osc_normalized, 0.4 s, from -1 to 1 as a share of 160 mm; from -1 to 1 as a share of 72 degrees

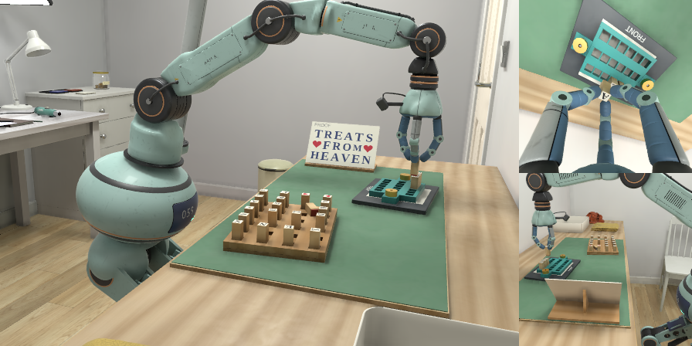R 626 -28 116, 0 0 -100, 12 99 0, 17, tips 0 -16 146, 14 8 147, -14 8 146. Base. Camera 652 -1195 345, -31 92 -24, 94 33 3

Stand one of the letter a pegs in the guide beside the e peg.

[0.005, 0.000, -0.016, 0.000, 0.000, 0.008, 0.97, 0.000, 0.000, 0.000, 0.000, 0.000, 0.000, 0.000, 0.000, 0.000, 0.000, 0.000, 0.000]
